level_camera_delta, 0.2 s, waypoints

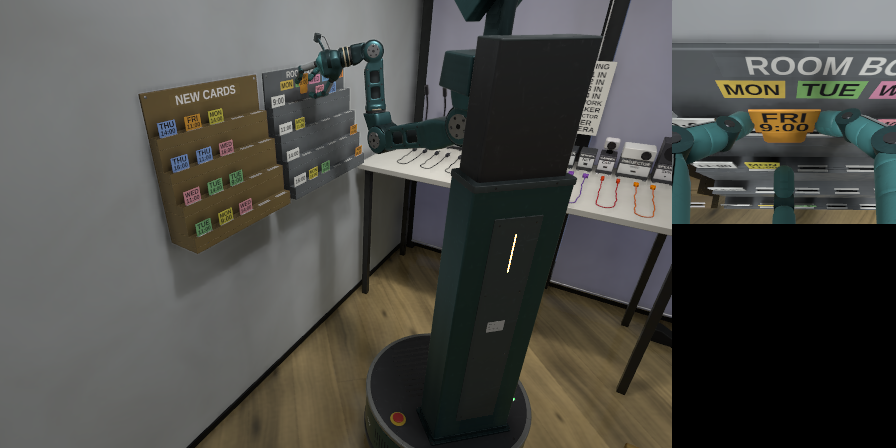R -98 212 1414, -68 57 45, 72 41 57, 55, tips 0 -36 152, 32 19 152, -30 17 152. Base. Camera 1367, 0 46 89, 100 1 0

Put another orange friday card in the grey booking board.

R533500548500500500496t500502499i497498499m500500500 B500500500
